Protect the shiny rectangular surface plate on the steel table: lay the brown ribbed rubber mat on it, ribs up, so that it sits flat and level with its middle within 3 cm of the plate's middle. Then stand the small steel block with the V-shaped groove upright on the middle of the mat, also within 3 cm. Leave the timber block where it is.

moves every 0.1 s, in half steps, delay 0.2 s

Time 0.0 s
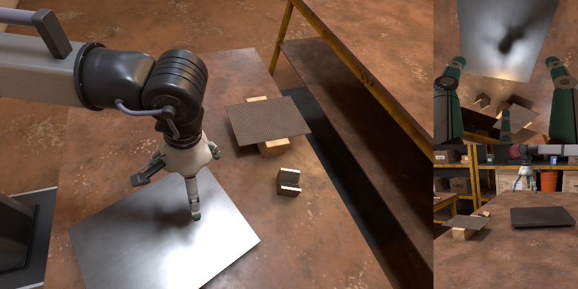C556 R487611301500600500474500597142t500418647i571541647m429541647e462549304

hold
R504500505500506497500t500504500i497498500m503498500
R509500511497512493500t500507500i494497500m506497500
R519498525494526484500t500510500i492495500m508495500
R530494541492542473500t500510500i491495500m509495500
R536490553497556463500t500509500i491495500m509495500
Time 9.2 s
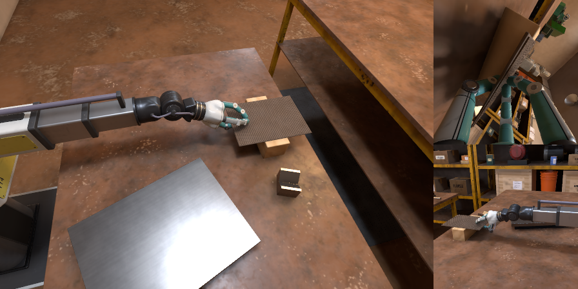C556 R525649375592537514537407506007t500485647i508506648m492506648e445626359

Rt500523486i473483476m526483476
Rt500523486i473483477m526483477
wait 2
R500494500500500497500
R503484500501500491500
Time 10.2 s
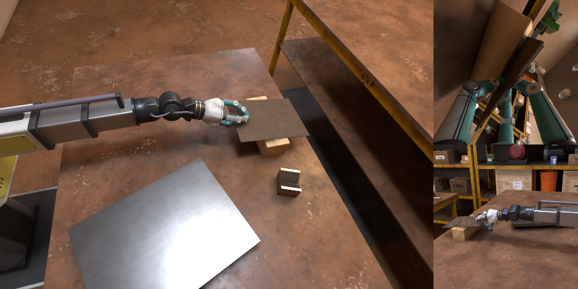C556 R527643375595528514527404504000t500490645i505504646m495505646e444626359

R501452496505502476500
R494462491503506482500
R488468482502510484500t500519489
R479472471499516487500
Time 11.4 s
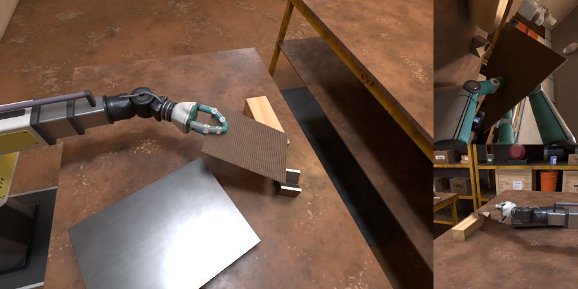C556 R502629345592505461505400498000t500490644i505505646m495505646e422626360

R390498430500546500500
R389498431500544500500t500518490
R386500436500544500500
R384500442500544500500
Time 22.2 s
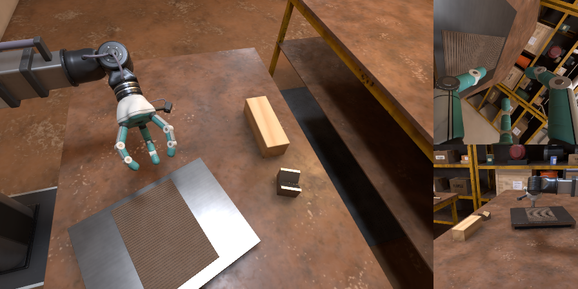C556 R470618316539550423513414450084t500449647i543525647m457525647e426588356

R602542511531506498500t500489500i510506500m490506500
R602540508530508496500t500488500i510506500m490506500
R604538510530508496500t500490500i510506500m490506500
R603536507531510495500t500490500i510505500m490506500
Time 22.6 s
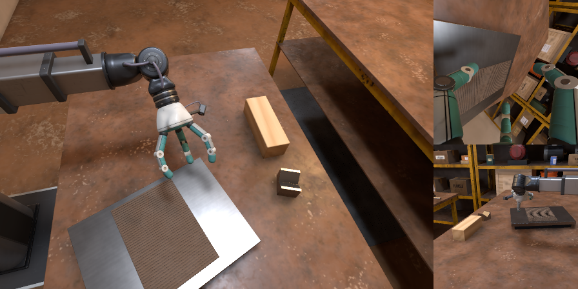C556 R491627319535565433509426433112t500435647i555532647m445532647e448588354

R606534506531510495500t500491500i510505500m490506500
R608532503531510495500t500493500i507504499m492504499
R606528502530510496500t500495500
R606526499531510495500
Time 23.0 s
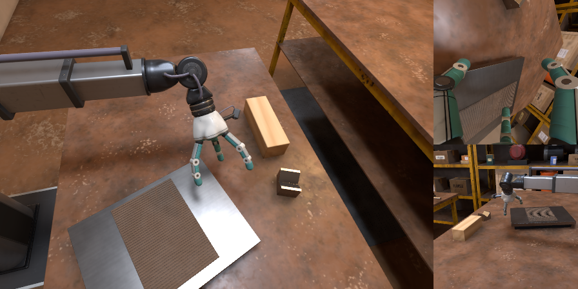C556 R512635321533577445501442419142t500422647i569539647m432540647e470588349

R607524497531510495500
R608522493529512494500
R611518493529512494500
R606514489529512494500
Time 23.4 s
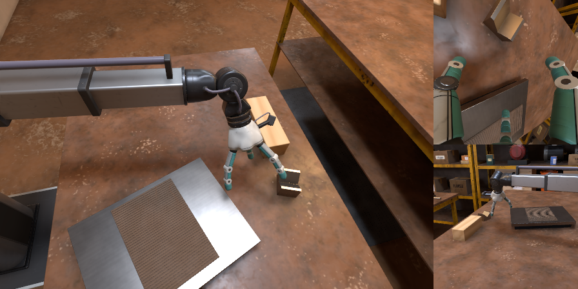C556 R533640321532586460493460409142t500418647i571541646m429541646e492588341

R597510488527512492500
R573508490521508495500
R548504495512504496500
R521502498506502499500
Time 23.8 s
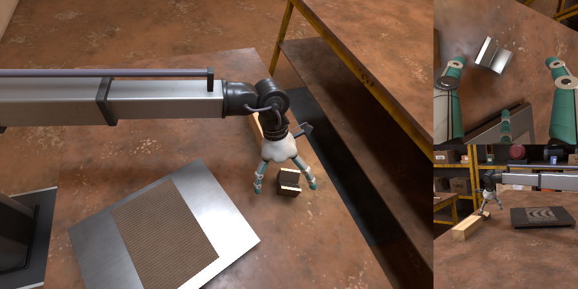C556 R554643320533591474483478404142t500418647i571541646m429541646e510588333

hold
hold
hold
R500504500
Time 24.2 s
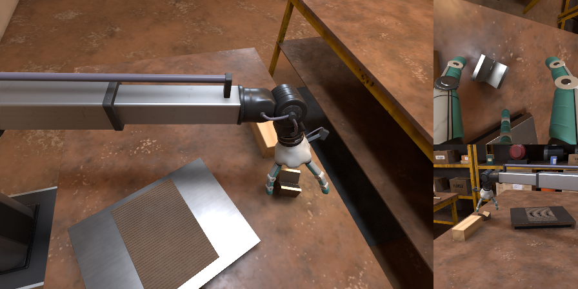C556 R558644320533591477482482403142t500418647i571541646m429541646e513588332

R500516500e498518499
R500534500e500532497
R500550500e502544497
R500560500e503550495
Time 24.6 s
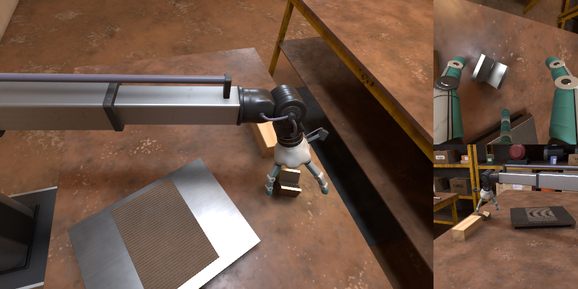C556 R558646320533591477482482403142t500418647i571541646m429541646e513591331

R500560500e503548495
R500552500500500497500e498548499
R500538500e494542501
hold
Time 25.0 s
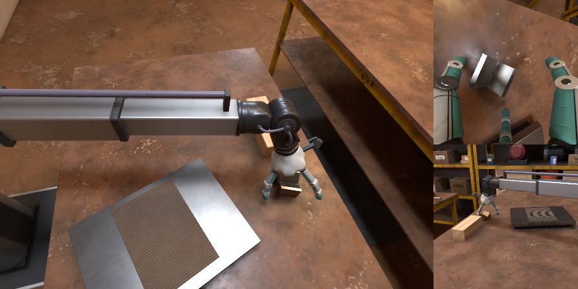C556 R558656320532592477482482403142t500418647i571541646m429541646e513601331

R500504500
hold
hold
hold
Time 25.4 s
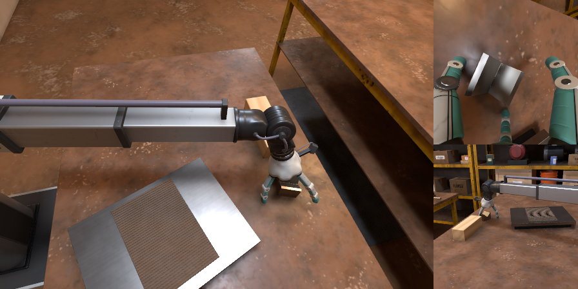C556 R558660319534591477482482403142t500418647i571541646m429541646e512603331

R499500494
R498500489
R498500486
R498500489
hold
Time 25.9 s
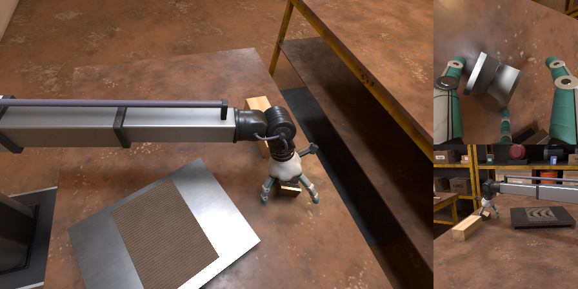C556 R558660318534591477482482403142t500418647i571541646m429541646e512603330

R500500497
Rt500501499i498499500m502499500
Rt500505499i495497500m506497500
Rt500508499i492496500m508496500
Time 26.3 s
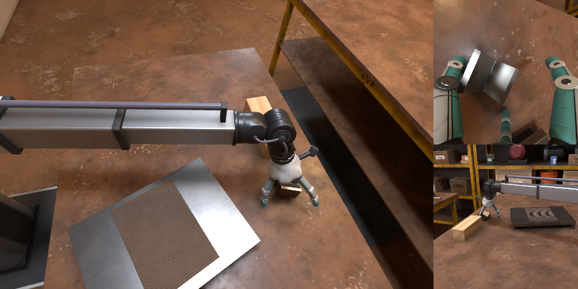C556 R558660317534591477482482403142t500419647i570540646m430540646e512603329

Rt500510500i491495500m509495500
Rt500510500i491495500m509495500
Rt500497501i491495500m509495500
Ri491494500m509494500
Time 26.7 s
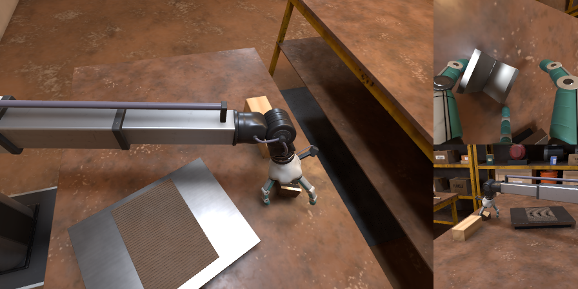C556 R558660317534591477482482403125t500427646i560535647m440535646e512603329

R500500497i490494500m510494500
Rt500499500i490494500m510494500
Ri490494500m510494500
Ri490494500m510494500
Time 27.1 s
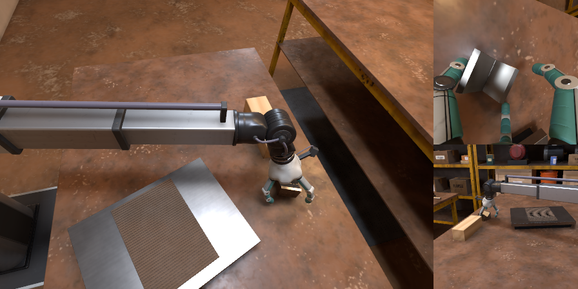C556 R558660317534591477482482403110t500422647i548528647m452528646e512603329

Ri490494500m510494500
R500500500i490494500m510494500
Ri490494500m510494500
R500500500i490494500m510494500
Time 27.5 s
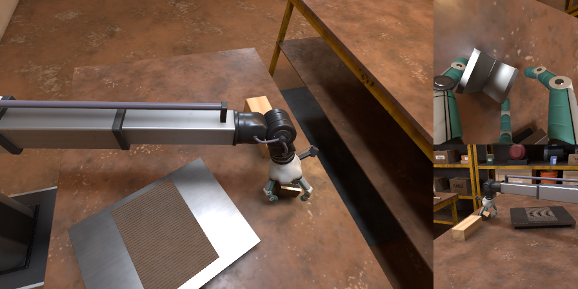C556 R558660317534591477482482403092t500422647i536521647m464521647e512603329

Ri490494500m510494500
Ri490494500m510494500
Ri489494500m511494500
Ri489494500m511494500
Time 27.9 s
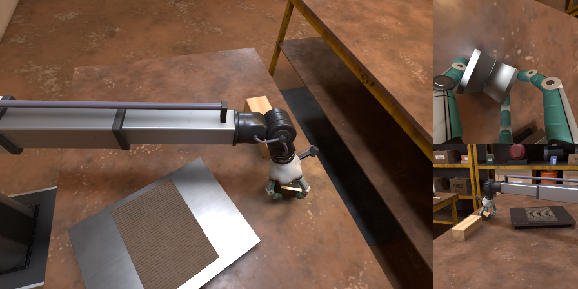C556 R558660317534591477482482403074t500422646i525514647m475514647e512603329

Rt500512501i498499499m501500499
Rt500518501i497499497m502499497
Rt500520501i495497495m505497495
Ri493494495m507494495
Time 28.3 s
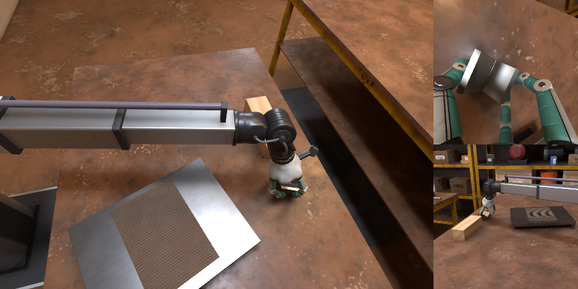C556 R558660317534591477482482403061t500427647i517512646m482511646e512603329

Rt500513501i494492496m507493496
R498498499
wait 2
Rt500520501i489488493m512490493
Rt500530500i481483486m520485486
Rt500532500i480483485m520484486
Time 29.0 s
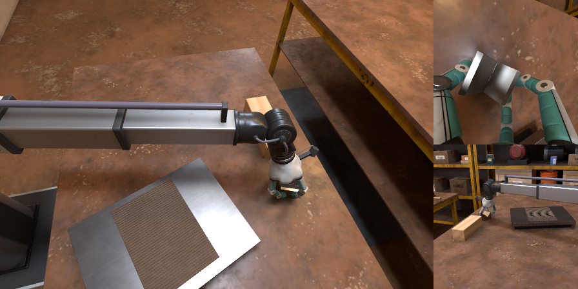C556 R558660317534591477482482403057t500430646i515513645m485512644e512603329

Ri484482486m515484488
Rt500532500i490481489m510484491
Ri491481490
R499498502
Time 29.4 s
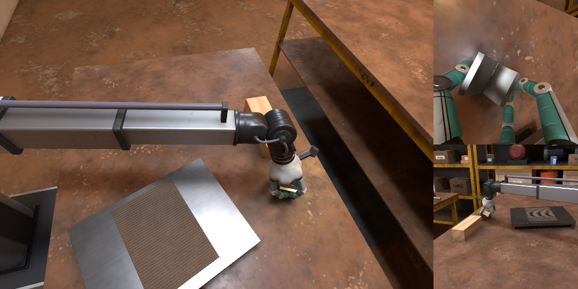C556 R558660317534591477482482403050t500431646i507513642m492512642e512603329

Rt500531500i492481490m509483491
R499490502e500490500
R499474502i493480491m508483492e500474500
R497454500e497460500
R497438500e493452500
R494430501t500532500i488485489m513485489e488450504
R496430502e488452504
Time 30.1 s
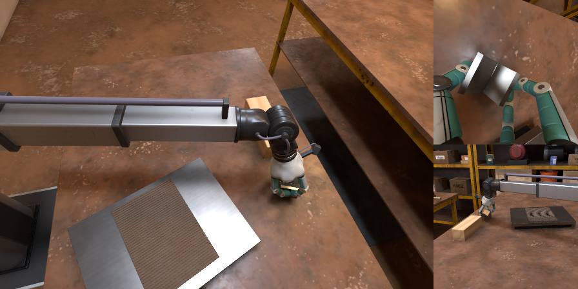C556 R558654317534591476482481403048t500431646i506512642m492512642e512597330

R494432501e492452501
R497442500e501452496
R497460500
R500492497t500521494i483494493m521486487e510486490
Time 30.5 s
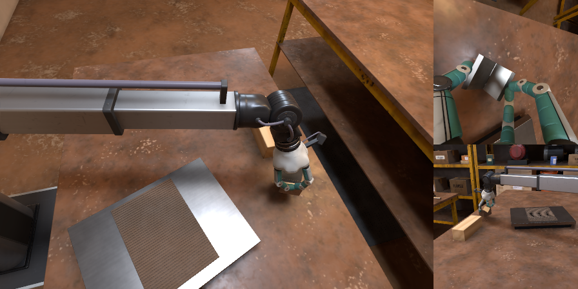C556 R558643317536590475482480404032t500443647i502502637m494509641e511587330

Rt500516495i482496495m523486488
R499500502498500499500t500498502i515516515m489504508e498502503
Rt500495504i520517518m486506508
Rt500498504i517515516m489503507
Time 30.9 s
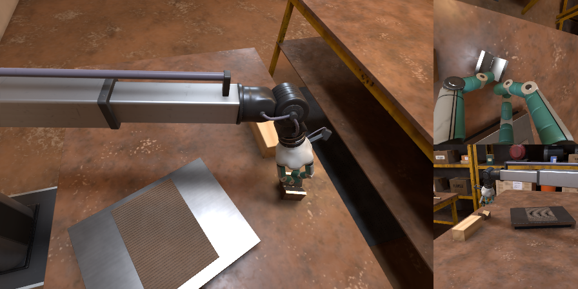C556 R558641317534591477482482403016t500474642i488488628m505500638e512585329

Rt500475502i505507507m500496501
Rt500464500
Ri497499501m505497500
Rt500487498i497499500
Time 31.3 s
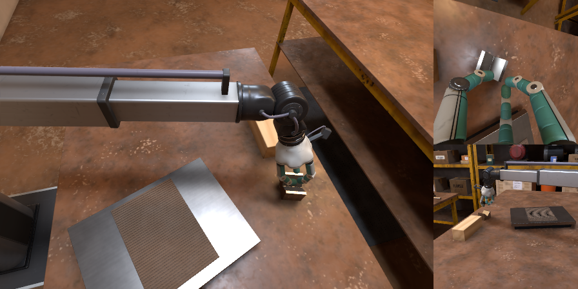C556 R557640317534591476482481403025t500455648i507503647m492505647e512584330

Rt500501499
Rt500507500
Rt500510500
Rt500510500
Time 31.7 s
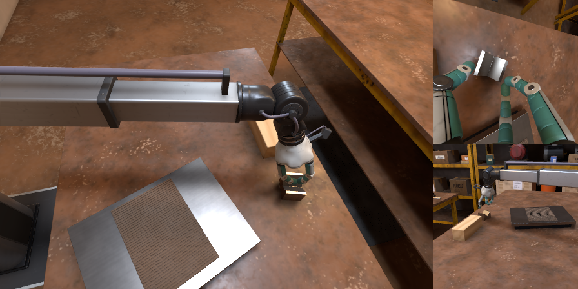C556 R557640317534591476482481403037t500436646i506502648m493503648e512584330

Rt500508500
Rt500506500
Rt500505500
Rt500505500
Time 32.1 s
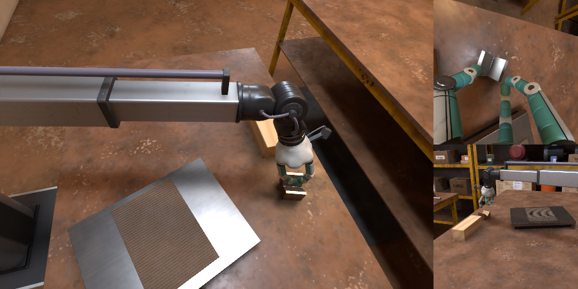C556 R557640317534591476482481403029t500447647i506502648m493503648e512584330

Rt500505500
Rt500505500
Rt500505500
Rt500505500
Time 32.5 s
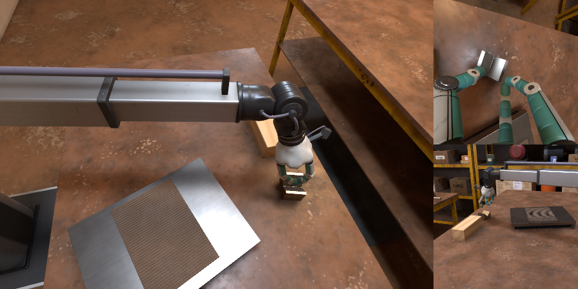C556 R557640317534591476482481403025t500453647i506502648m493503648e512584330

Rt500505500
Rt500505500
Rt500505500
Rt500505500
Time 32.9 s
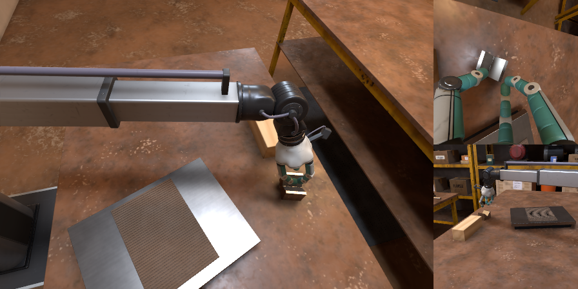C556 R557640317534591476482481403021t500459647i506502648m493503648e512584330

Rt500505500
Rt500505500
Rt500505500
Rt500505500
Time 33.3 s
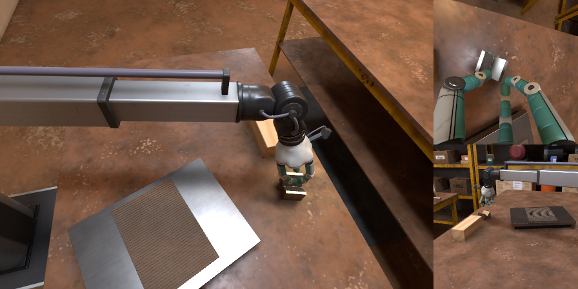C556 R557640317534591476482481403017t500465647i506502648m493503648e512584330

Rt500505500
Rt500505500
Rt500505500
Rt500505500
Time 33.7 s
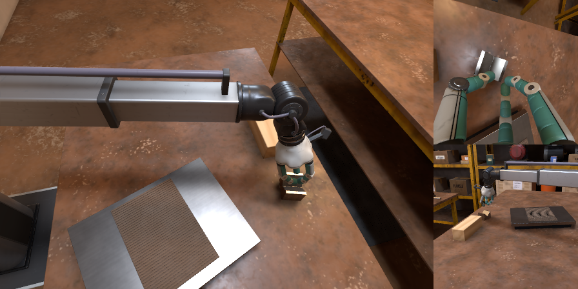C556 R557640317534591476482481403013t500471647i506502648m493503648e512584330

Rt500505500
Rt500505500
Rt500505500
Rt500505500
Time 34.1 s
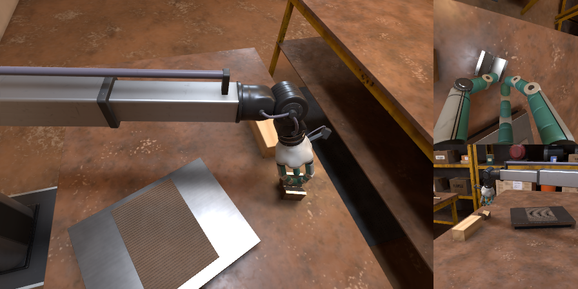C556 R557640317534591476482481403008t500478647i506502648m493503648e512584330

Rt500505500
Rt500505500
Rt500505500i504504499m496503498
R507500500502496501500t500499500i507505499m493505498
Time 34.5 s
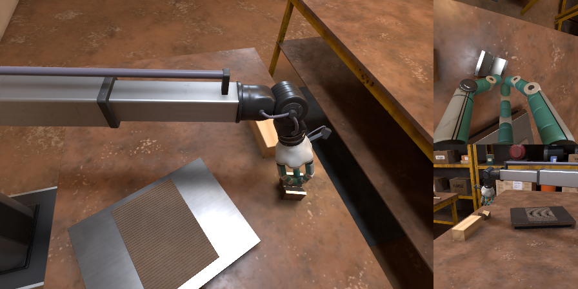C556 R557640317534591476482481403004t500484647i506502648m493503648e512584330

R514500498502490501500t500494500i510507499m490506499
R517502497502488501500t500491500i511507500m489506500
R516500499502488501500t500490500i511507500m489506500
R510500500t500489500i511506500m490506500
